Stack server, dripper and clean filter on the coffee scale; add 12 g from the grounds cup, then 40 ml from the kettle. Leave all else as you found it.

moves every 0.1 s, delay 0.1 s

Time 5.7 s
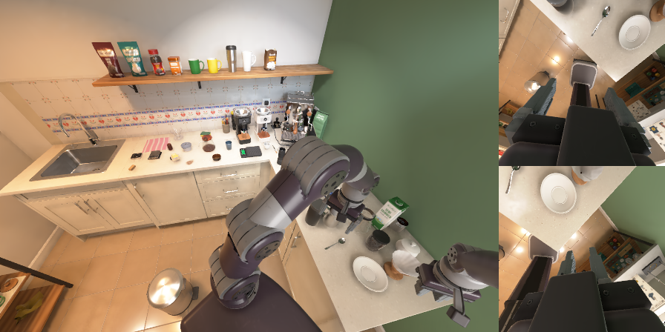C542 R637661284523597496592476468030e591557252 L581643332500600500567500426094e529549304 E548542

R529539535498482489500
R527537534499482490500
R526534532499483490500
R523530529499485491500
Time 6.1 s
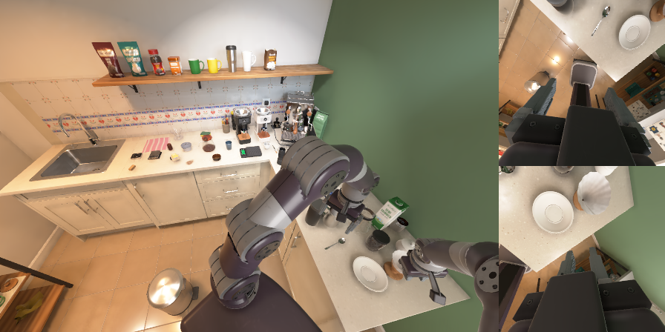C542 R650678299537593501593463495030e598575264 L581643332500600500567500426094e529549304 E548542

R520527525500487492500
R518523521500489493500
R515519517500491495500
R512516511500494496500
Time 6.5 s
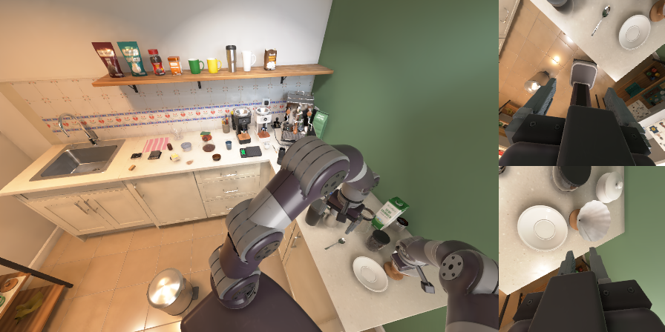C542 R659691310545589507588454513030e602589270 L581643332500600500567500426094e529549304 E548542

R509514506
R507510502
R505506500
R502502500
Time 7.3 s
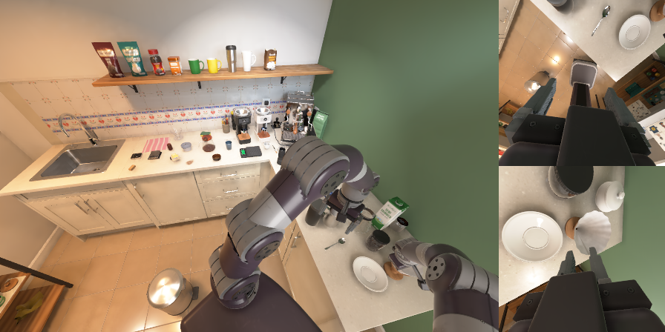C542 R662697312547588508587452515030e604595271 L581643332500600500567500426094e529549304 E548542

R498499499
R498498498
hold
hold
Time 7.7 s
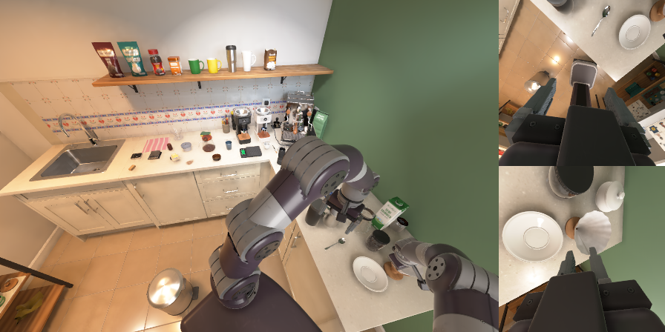C542 R662697312547588508587452515030e604595271 L581643332500600500567500426094e529549304 E548542

hold
R496506503500499500500
R494514506
R498518505
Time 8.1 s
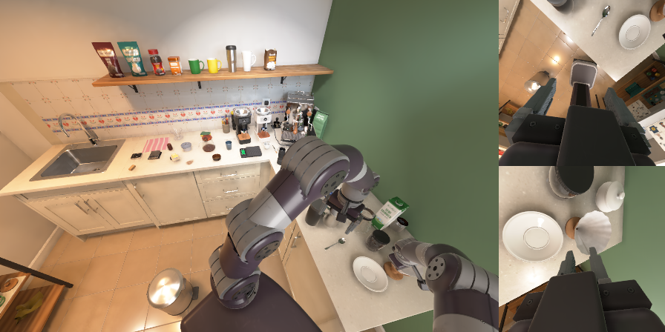C542 R661699313547588509587452516030e604598272 L581643332500600500567500426094e529549304 E548542

R503519504
R506517502
R506513501
R505510500
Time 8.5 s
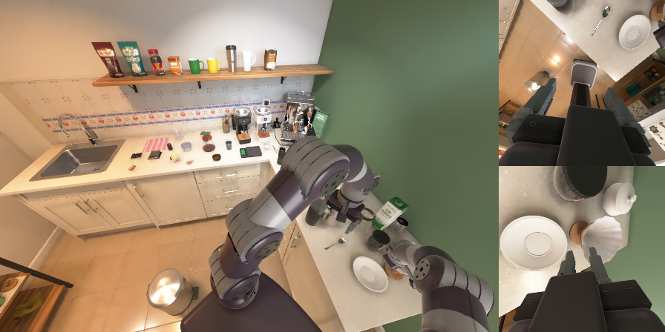C542 R663708315547588508587453516030e605606273 L581643332500600500567500426094e529549304 E548542

R503506499
R501502499
hold
R499499500
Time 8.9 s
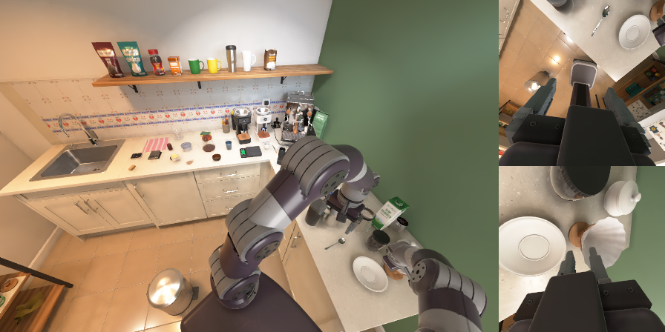C542 R665710315547588509587452516030e606609273 L581643332500600500567500426094e529549304 E548542

hold
R499499499500500500470
hold
hold
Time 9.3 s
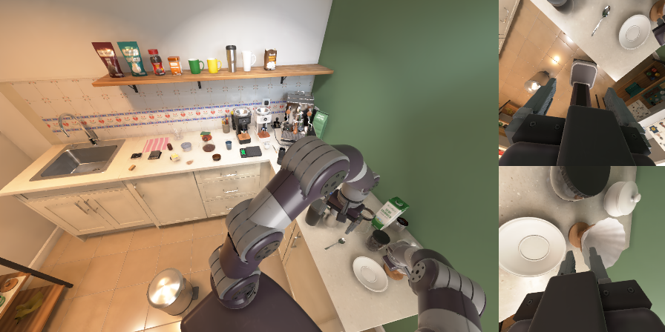C542 R665710315547588509587452516004e606609273 L581643332500600500567500426094e529549304 E548542

hold
hold
hold
R498490499
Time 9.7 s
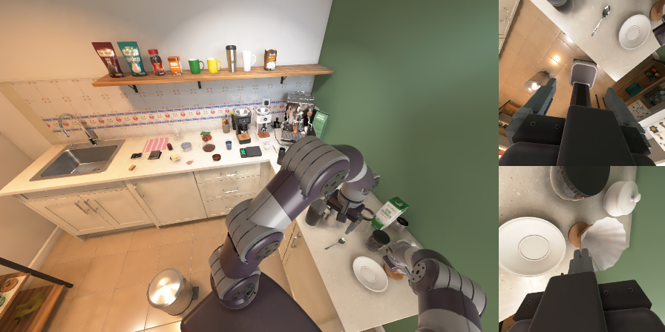C542 R665710315547588509587452516003e606609273 L581643332500600500567500426094e529549304 E548542

R498480499
R498470499
R499464499
R499460499499500500500
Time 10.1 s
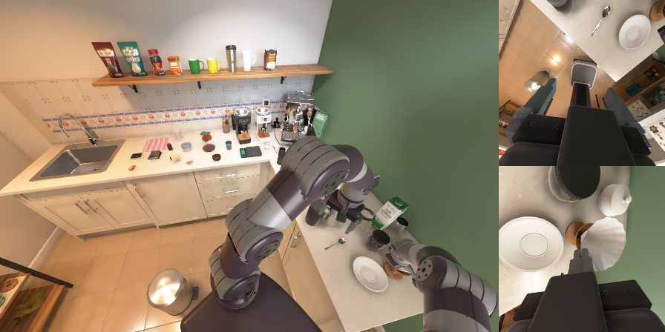C542 R665698315547588509586452516003e605598272 L581643332500600500567500426094e529549304 E548542

R498461498
R498465499
R499470499
R499475499
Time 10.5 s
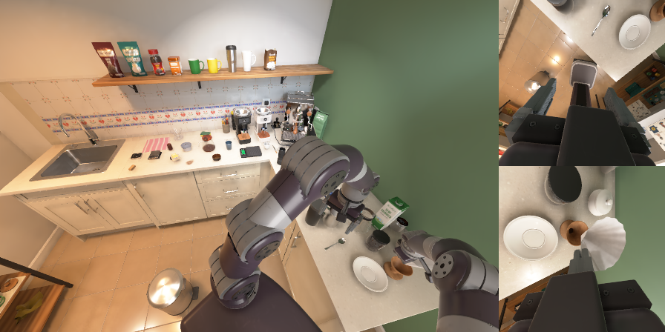C542 R664684315547588509586452516003e603587270 L581643332500600500567500426094e529549304 E548542

R499480499
R499486499
R499491499
R499494499
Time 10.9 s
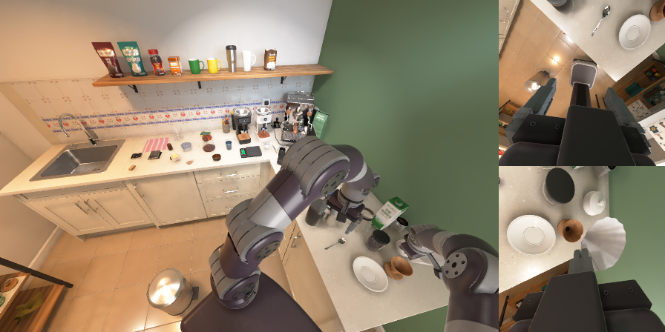C542 R664677315547588508586452516003e602582268 L581643332500600500567500426094e529549304 E548542

hold
hold
hold
B500501498
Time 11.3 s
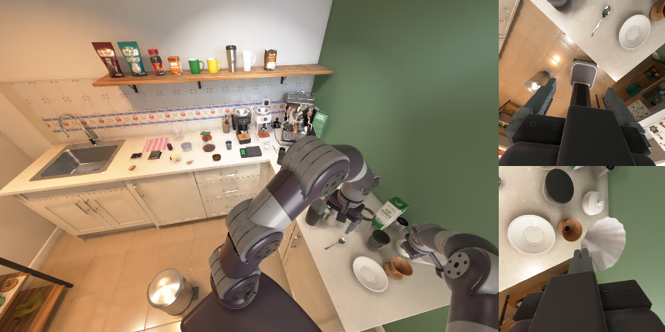C542 R664676315547588508586452516003e601582268 L581643332500600500567500426094e529549304 E548542

B500503492
R499499500 B500506483
B501510473
B501514464
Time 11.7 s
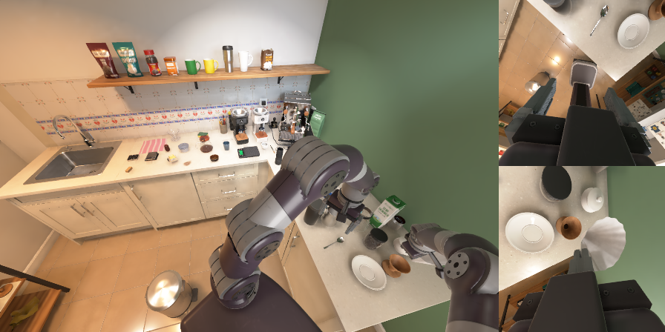C542 R664676315547588508586452516003e601582268 L581643332500600500567500426094e529549305 E548542

B501517456
B502519449
B502522442
B502524436
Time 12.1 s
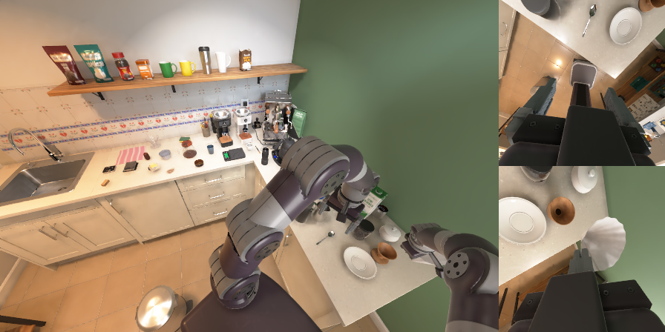C542 R664676315547588508586452516003e602582268 L581643332500600500567500426094e529549304 E548542

B502526431
B503528426
B503529423
B503529422
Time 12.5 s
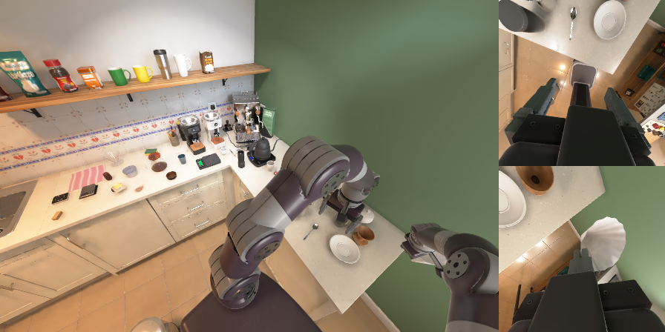C542 R664676315547588509586452516003e602582269 L581643332500600500567500426094e529549304 E548542

B503530421
B504530420
B503529421
B503529424
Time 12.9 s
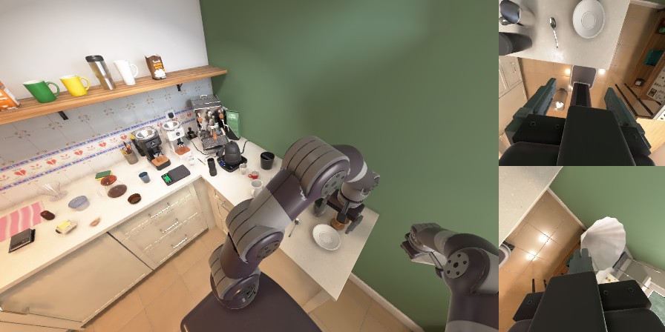C542 R665676315547588508586452516003e602582268 L581643332500600500567500426094e529549304 E548542

B503528427
B503526432
B502524437
B502521443
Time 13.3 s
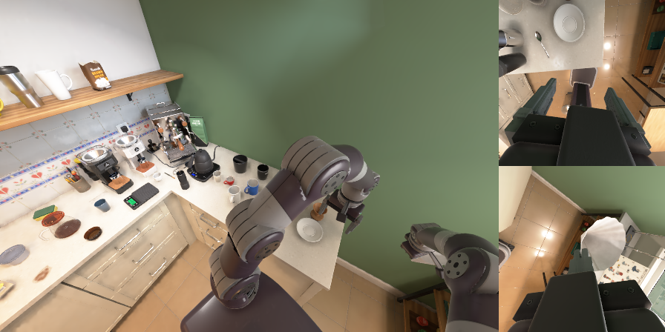C542 R665676315547588508586452516003e602582267 L581643332500600500567500426094e530549304 E548542

B502519449
B501516457
B500513465
B501510474
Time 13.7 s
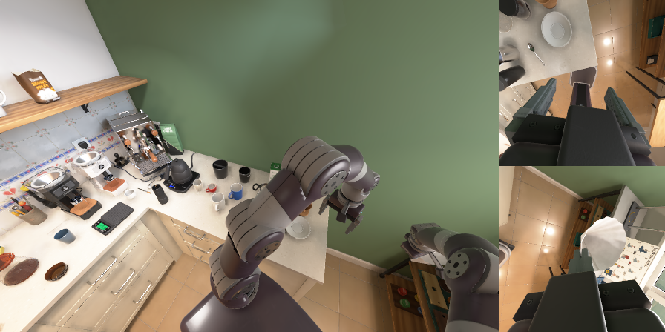C542 R664676315547588508586452516003e602582268 L581643332500600500567500426094e529549304 E548542

B501506484
B500502493
hold
hold
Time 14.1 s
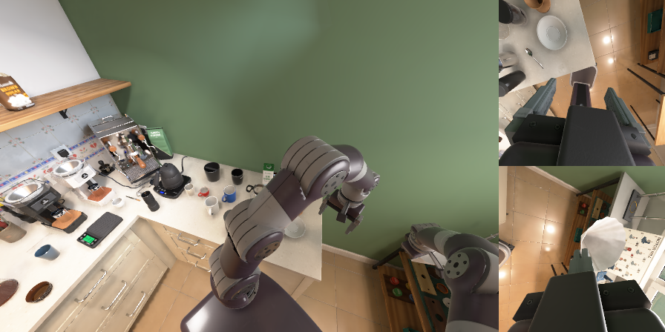C542 R664676315547588508586452516003e602582268 L581643332500600500567500426094e529549303 E548542

hold
hold
hold
hold
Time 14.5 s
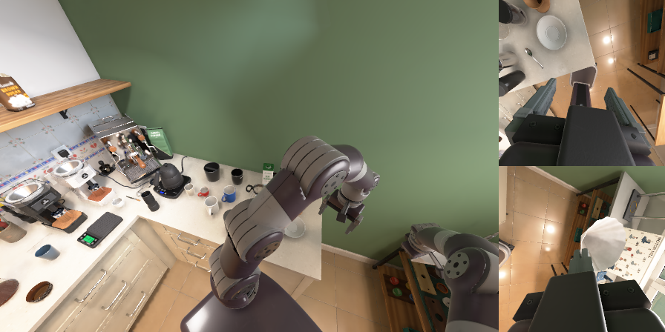C542 R664676315547588508586452516003e602582268 L581643332500600500567500426094e529549304 E548542

hold
hold
L497503508501496500500
L494508518502491500500
